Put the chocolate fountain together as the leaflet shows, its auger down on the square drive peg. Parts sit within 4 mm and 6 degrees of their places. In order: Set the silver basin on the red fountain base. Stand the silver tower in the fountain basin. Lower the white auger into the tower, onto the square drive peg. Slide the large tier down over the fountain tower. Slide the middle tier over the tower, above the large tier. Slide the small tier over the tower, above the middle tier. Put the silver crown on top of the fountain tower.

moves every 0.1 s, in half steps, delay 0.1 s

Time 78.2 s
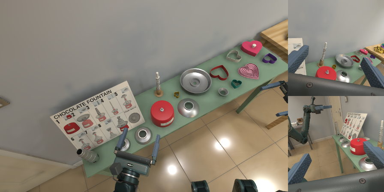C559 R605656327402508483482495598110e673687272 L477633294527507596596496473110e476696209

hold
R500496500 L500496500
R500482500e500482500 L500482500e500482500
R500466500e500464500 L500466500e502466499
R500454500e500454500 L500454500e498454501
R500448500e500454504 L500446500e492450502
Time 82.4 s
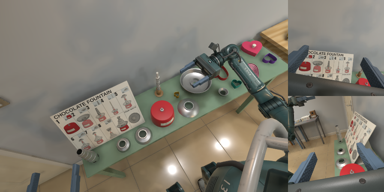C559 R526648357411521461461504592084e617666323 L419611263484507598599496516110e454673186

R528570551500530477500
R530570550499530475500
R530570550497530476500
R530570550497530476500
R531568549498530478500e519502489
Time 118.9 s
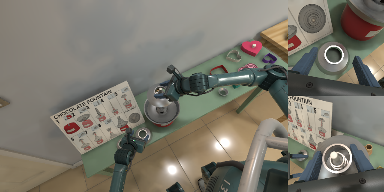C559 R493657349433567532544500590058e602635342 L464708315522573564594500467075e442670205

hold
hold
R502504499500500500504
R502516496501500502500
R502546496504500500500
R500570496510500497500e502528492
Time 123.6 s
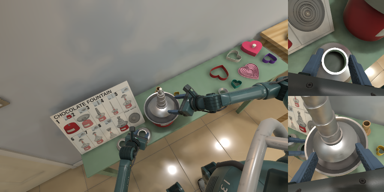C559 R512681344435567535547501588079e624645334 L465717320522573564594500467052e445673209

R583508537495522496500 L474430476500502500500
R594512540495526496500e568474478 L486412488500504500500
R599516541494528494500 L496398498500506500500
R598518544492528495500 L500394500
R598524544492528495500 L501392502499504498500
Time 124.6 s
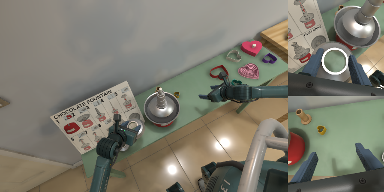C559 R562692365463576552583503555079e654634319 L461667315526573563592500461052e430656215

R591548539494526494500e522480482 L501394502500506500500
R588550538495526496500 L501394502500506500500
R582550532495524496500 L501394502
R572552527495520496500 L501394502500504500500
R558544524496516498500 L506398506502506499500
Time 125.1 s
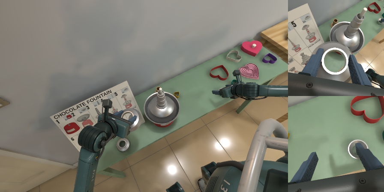C559 R585705375479581555594501535079e659631315 L461638316529573561590500457052e426645229

R546536519498512497500 L515400514502506499500
R530524512498508497500 L531416528500506500500
L544444543500508500500
L557478557500508500500
L564510564500506500500
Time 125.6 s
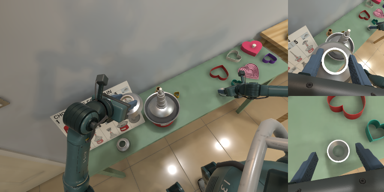C559 R593712378485582555596500527079e659631314 L469617323533573559587500451052e429634248

L570532567502506499500e538514559
R500500500 L569546566502504499500e541524553
L567552565500504500500e542526547
L564552564500504500500
L560558557502504499500
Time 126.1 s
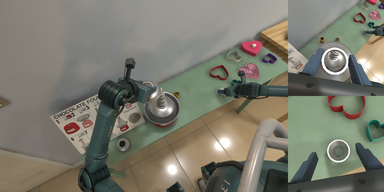C559 R593712378485582555596500527079e659631314 L487627340536574557585500447052e440638263

L552568548502504499500
L534574533
L515580517
L505572504
L500554500
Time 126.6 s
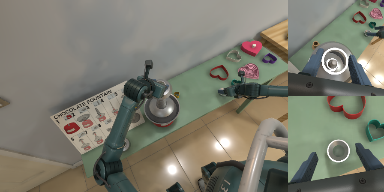C559 R593712378485582555596500527079e659631314 L497646350538573557584500445052e445648263

L500532500
L500514500
hold
hold
L499506498501500502504
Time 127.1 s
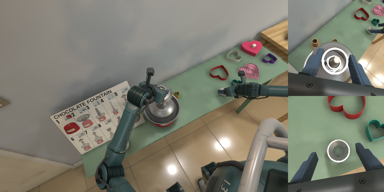C559 R593712378485582555596500527079e659631314 L497652350538573557584500445052e445650262

L501514497
L501528497503500505500
L502538496506500510500
L502546496507500512500
L503544498506500510500
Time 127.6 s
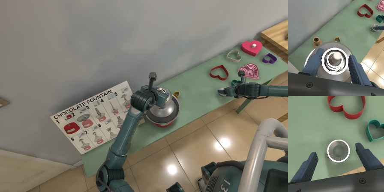C559 R593712378485582555596500527079e659631314 L497660349533573560583508445053e445654258

L503534498504500507500
L500522500
L497514502
L495508503
L495506503499500498500
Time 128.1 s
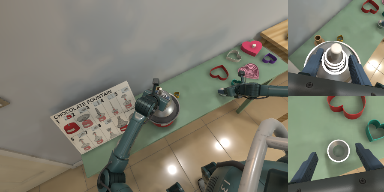C559 R593712378485582555596500527079e659631314 L497666350531573561583511445053e445656256

L495506503497500495500
L497510502494500490500
L500518500490500487500
L503528498492500491500
L502534499
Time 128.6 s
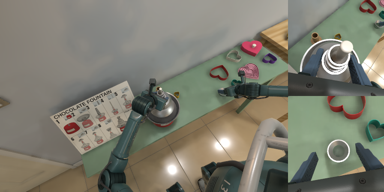C559 R593712378485582555596500527079e659631314 L497670350537574557583501445053e446658256

L500532500
L499526498
L501514497
L500506500
L500506500
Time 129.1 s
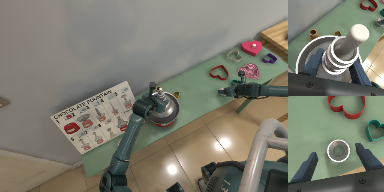C559 R593712378485582555596500527079e659631314 L497675350537573557583501445053e446660254

hold
L500506500500500500522
hold
L500504500
L500498500
L498494497
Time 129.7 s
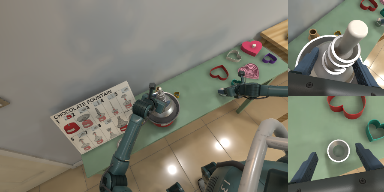C559 R593712378485582555596500527079e659631314 L497676350537573557583501445075e446660254

L491490485
L479486468
L465482449e472500456
L452482435500498500500
L441500433498490501500
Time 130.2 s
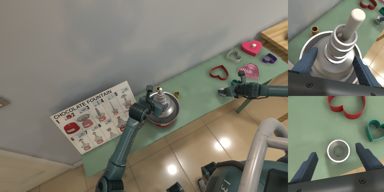C559 R593712378485582555596500527079e659631314 L491672341537573558584501445075e440660244

L432526436496484500500
L424546443496480500500
L421556445496478500500
L422558447496476500500
L419558446497476502500
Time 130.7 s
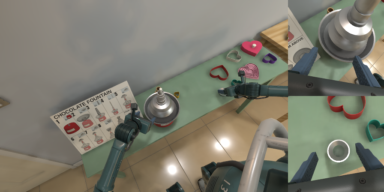C559 R593712378484582555596500527079e659631314 L472682325527575561592500460075e433659221

L421558449497476502500
L420558448497476502500
L419560446496476500500
L422558447496476500500
L425556449497476502500
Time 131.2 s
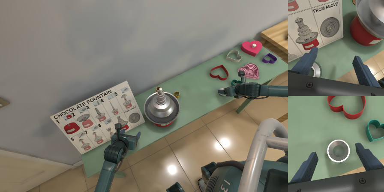C559 R593712378484582555596500527079e659631314 L450697311512577562598499481075e430653201

L433550454497480502500
L445540463497484502500
L465526477498490501500
L484512489498494501500
L493504497
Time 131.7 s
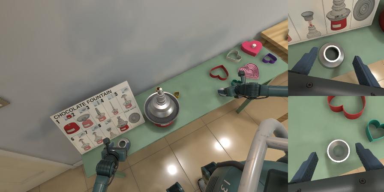C559 R593712378485582555596500527079e659631314 L437708301502579562600500496075e430649194

L500500500500500500500
L500500500
hold
L501502502500500500494
L502514511
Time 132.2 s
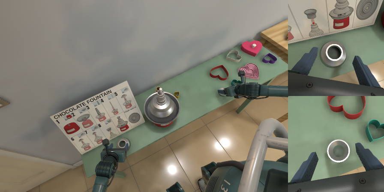C559 R593712378485582555596500527079e659631314 L436708301502579562600500496073e430649194

L501528521
L500540528
L501548530
L502544522
L502536511
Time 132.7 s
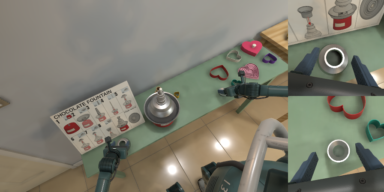C559 R593712378485582555596500527079e659631314 L436717307502579562600500496069e434658200

L499518503
L500506500
hold
hold
L500498500500500500460
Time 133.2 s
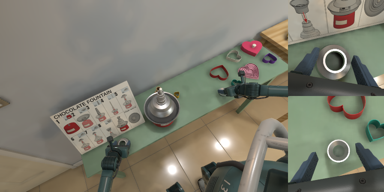C559 R593712378485582555596500527079e659631314 L436721308502579562600500496069e435660201

L500498500500500500460
L500500500500500500460
L500500500500500500460
L500500500500500500460
L500500500500500500490
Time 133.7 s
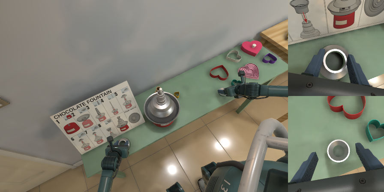C559 R593712378485582555596500527079e659631314 L436720308502579562600500496046e435660201

L500496500500500500490
L501480502500500500490
L504458502
L516434511500504500500
L529416522500510500500
L542408531500514500500
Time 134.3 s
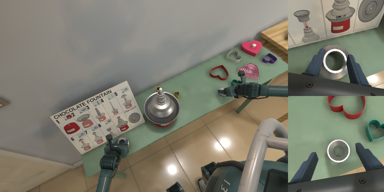C559 R593712378485582555596500527079e659631314 L439710309503579562600501494046e432656202

L548408534499514498500
L551408535499514498500
L552406537500516500500
L549408536500516500500
L552406537500516500500
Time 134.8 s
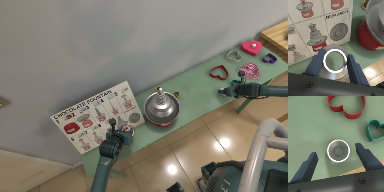C559 R593712378485582555596500527079e659631314 L452685319512579560598500481046e430655215

L551408535502514499500
L552406537502514499500
L549408536500516500500
L552406537500516500500
L552406537499516498500
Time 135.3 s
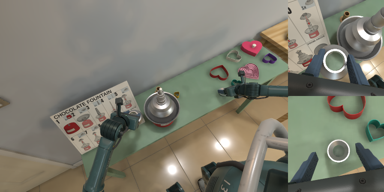C559 R593712378485582555596500527079e659631314 L465660328520579558594501467046e430650236

L552408537499516498500
L557412541502516499500
L563424544502514499500
L570444547500514500500
L570464547500514500500
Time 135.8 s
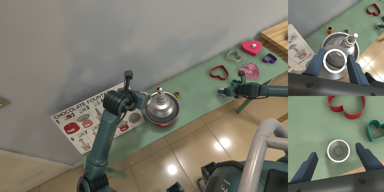C559 R593712378485582555596500527079e659631314 L481637339528579555589500454046e437639259

L559484540502512499500
L542498531503508501500
L534514526503506501500
L536530525500506500500
L526556517
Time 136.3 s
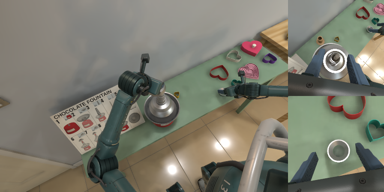C559 R593712378485582555596500527079e659631314 L494636348533579552584501446046e444638268

L512574509500502500500
L504568502
L500546500
L500524500
hold
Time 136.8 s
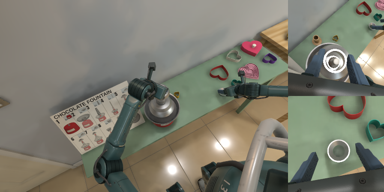C559 R593712378485582555596500527079e659631314 L497651350534579551583500445046e445645265

hold
hold
L499506498502500499504
L500514496503500501500
L501520495508500509500
L506520494512500516500
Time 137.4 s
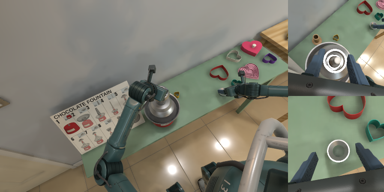C559 R593712378485582555596500527079e659631314 L496654350533578553584502445046e444647264

L505520497508500514500
L502518499503500505500
L497514502
L495508503
L493504504499500498500
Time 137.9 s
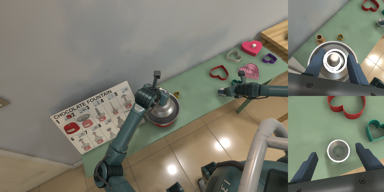C559 R593712378485582555596500527079e659631314 L497658349527578557583511445046e444649262

L495506503497500495500
L498512501494500490500
L502518499491500485500
L502524499
L502528499
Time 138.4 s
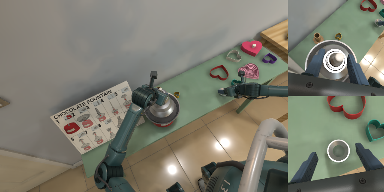C559 R593712378485582555596500527079e659631314 L496661350534578553583501445046e445651261

L500528500e506518494
L500526500
L500516500499500498500
hold
hold
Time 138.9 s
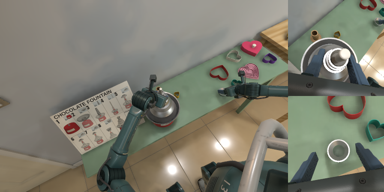C559 R593712378485582555596500527079e659631314 L496666350535577553583501445046e445654260

R498514508 L500506500498500501522
R498528515
R495542519 L500502500
R495548519 L498496497
R497542514 L491490485
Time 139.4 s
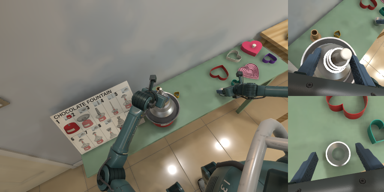C559 R593719381485582555596500527079e655637317 L496667350534578552583501445068e445653260

R497530507 L480486470
R498516501 L471480455
L465478444
L469480451
L478486467
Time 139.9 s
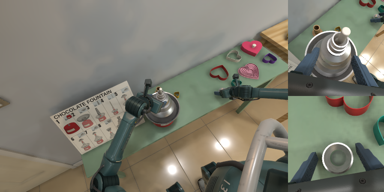C559 R592724383485582555596500527079e654639317 L490662339534578553583501445068e438652250

L488494484
R501500502
hold
hold
R500500500500500500460
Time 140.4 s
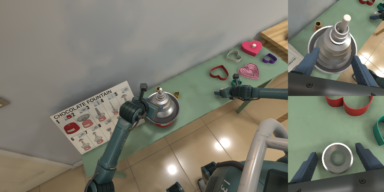C559 R592724383485582555596500527079e654639317 L488661336534578552583501445068e436652248

R500500500500500500460
R500500500500500500460
R500500500500500500460
R500500500500500500460
R500500500500500500490
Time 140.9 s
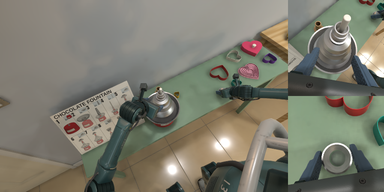C559 R592724383485582555596500527056e654639317 L488661336534578552583501445068e436652248

R500496500500500500490 L497498499500498500500
R499480498500500500490 L489490497500494500500
R495460499 L476480495500488500500
R480438493500494500500 L460466491500478500500
R462422488500490500500 L445456491500472500500
R448414482500486500500e502468508 L437452488500468500500
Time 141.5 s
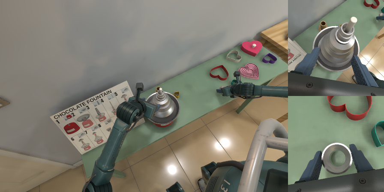C559 R589714382483582555595500530056e656634317 L481655335527578556590501455068e433649246

R438414479500482500500e499474510 L435448488502466499500
R433414477500480500500 L434446486500464500500
R433416477498480501500 L434446486500464500500
R432414480498480501500 L432446487500466500500
R434416479500482500500 L432448484500466500500
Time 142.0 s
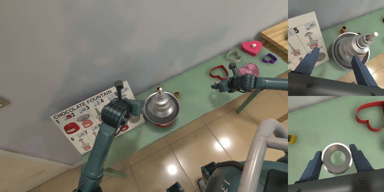C559 R573691376474582551589500545056e654630320 L464641331508577563599500486068e429641242

R433414477500482500500 L431446485500464500500
R433414477500482500500 L432446484501464502500
R434414479500482500500 L438452486501468502500
R433414477500480500500 L443456487502472499500
R435414476500480500500e454480537 L457466491502478499500
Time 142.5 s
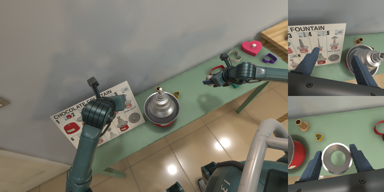C559 R555668370466582546580500560056e645628328 L446627327489577563598500517068e426633241

R436414478500482500500 L471478494500484500500
R436414478500482500500 L486490497
R433416477500482500500
R427422476501480502500 L500500500
R418430472501480502500
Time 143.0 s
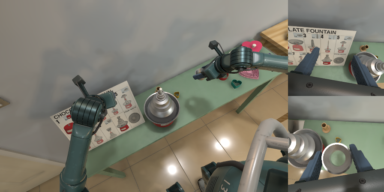C559 R537645364459582540569500572056e629622338 L441623326483577562596500527068e425631241

R410448470500480500500
R403466467500480500500
R397488464500478500500e411486518
R398504465500480500500e418492511
R399512467501482502500 Le503504505
